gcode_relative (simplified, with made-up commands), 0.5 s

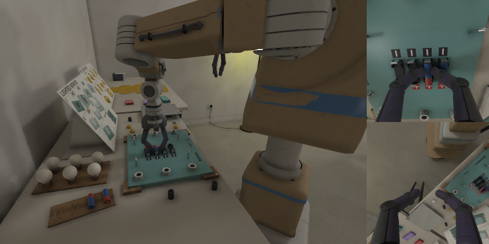R 341 -227 289, 0 0 -100, 0 100 0, 29, tips 0 -23 146, 0 23 147. L 421 134 38, -1 0 -100, 65 76 0, 8, tips 0 13 146, 0 -12 146. Base. Camera -22 611 425, 51 -77 -39, -83 -56 1

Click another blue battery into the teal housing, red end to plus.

T1 G91 G1 X0.6 Y0.0 Z-0.2
T2 G91 G1 X-0.1 Y0.1 Z5.1 A0.0 B0.0 C0.0 S0.0
T2 M100 (thumb) 0.0 5.3 1.9
T2 M100 (index) 0.0 -9.0 3.1
